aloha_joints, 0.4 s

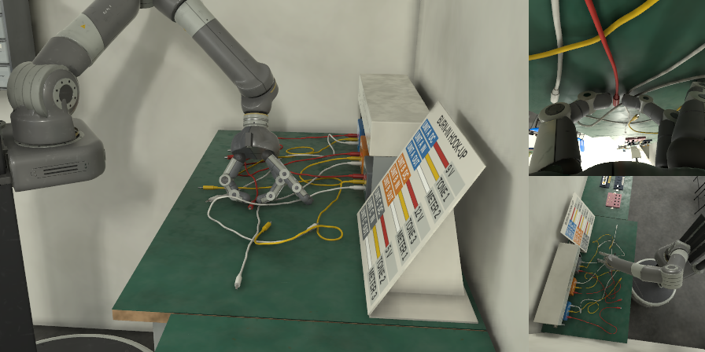R joints -36 54 -62 117 16 50 -11, 457 -219 7, -23 -39 -89, 76 -64 8, 14, tips 0 -20 157, 30 122 159, 0 18 160, -30 125 157. Torso joints 677. Base. Camera -120 -1391 560, 43 83 -35, 89 -46 0
[-0.629, 0.941, -1.085, 2.042, 0.276, 0.875, -0.191, 0.09, 0.000, -0.020, 0.157, 0.030, 0.122, 0.159, 0.000, 0.018, 0.160, -0.030, 0.125, 0.157, 0.677, 0.000, 0.000, 0.000]

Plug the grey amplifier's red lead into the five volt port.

[-0.628, 0.944, -1.083, 2.040, 0.279, 0.874, -0.189, 0.02, 0.000, -0.015, 0.158, 0.030, 0.125, 0.157, 0.000, 0.011, 0.160, -0.030, 0.125, 0.157, 0.677, 0.000, 0.000, 0.000]
